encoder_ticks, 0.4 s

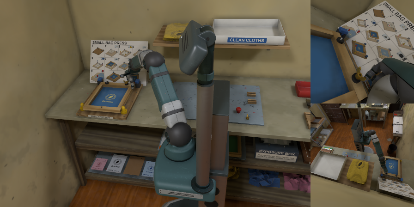R joints 56 39 82 17 0, 464 -565 76, 4 -6 -100, 56 -82 7, 48, tips 16 4 123, 14 91 123, 6 44 74. Torso joints 505. Base. Camera -104 922 1004, 22 -79 -57, -97 -22 -7
2682,2494,2984,2245,2049,48,16,4,123,14,91,123,6,44,74,505,0,0,2048

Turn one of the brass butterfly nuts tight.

2667,2477,3010,2239,2049,46,15,3,123,15,86,125,6,43,74,505,0,0,2048
